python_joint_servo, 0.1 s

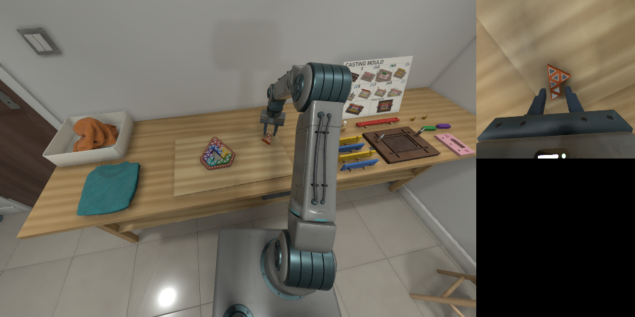R joints 5 42 7 86 -6 52 17, 640 -6 45, 0 0 -100, 23 97 0, 38. Torso joints 427. Camera -2 151 652, 61 1 -79, 1 -100 0
arm.servo_j([0.091, 0.734, 0.125, 1.507, -0.111, 0.910, 0.303])
arm.gripper.move(0.038)
torso.move(0.427)

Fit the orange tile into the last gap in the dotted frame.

arm.servo_j([0.090, 0.744, 0.123, 1.515, -0.112, 0.892, 0.304])
